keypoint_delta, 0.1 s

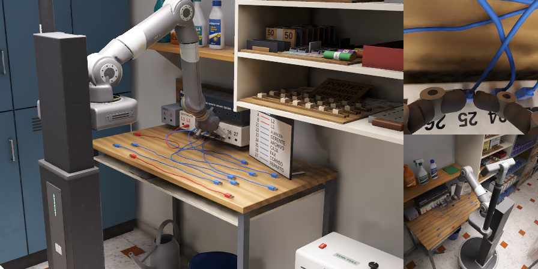R 72 683 2362, 39 71 59, -75 -13 65, 7, tips 0 -18 158, 30 96 176, 0 13 161, -30 95 176. Camera 1544, 0 27 96, 100 0 0

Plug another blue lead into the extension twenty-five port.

R510500509494499505505501495t500513492i500499500m500479487r500500500
